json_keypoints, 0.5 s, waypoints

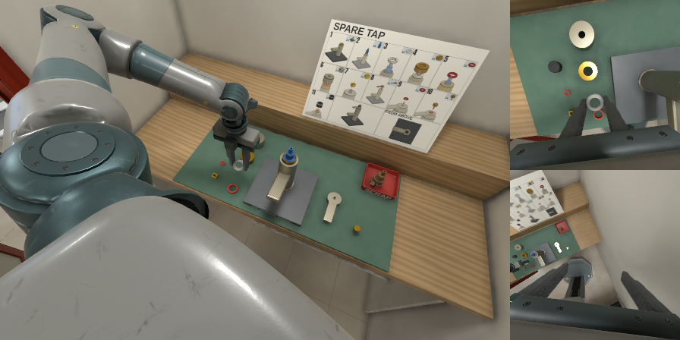R 463 -181 776, 4 -13 -99, -22 -97 12, 128. L 397 410 79, 0 0 -100, 33 -94 0, 40. Base. Head 44 56. Camera 105 52 718, 40 39 -83, 70 -72 0
{"right": {"points": [458.4, -165.3, 895.1, 479.6, -109.9, 767.2, 446.5, -253.0, 785.3]}, "left": {"points": [396.7, 410.2, 199.1, 407.2, 381.7, 79.3, 387.3, 438.0, 79.0]}, "base": [0.0, 0.0, 0.000], "head": [0.771, 0.972]}

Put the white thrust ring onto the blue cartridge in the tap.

{"right": {"points": [458.3, -165.3, 895.1, 479.5, -109.9, 767.2, 446.4, -253.0, 785.4]}, "left": {"points": [429.5, 350.5, 350.3, 438.0, 325.9, 230.3, 420.8, 374.6, 230.2]}, "head": [0.769, 0.971]}
